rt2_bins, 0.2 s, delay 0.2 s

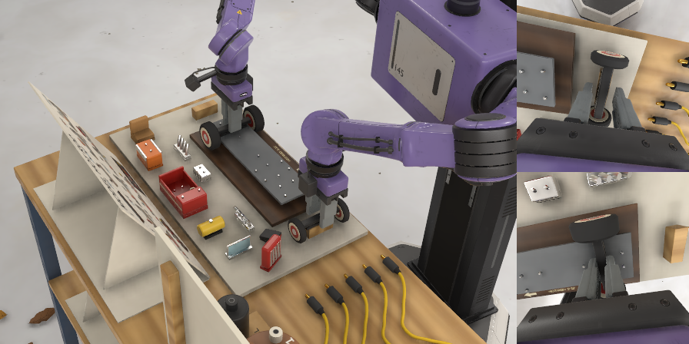R 437 -225 849, 1 0 -100, 13 -99 0, 13. L 392 99 838, 0 0 -100, -13 99 0, 34. Base. Camera 969 1025 1914, -32 -67 -67, -90 43 0

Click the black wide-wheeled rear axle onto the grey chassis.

0 128 128 128 128 128 128 255 128 128 128 128 128 128 163 128 128 128
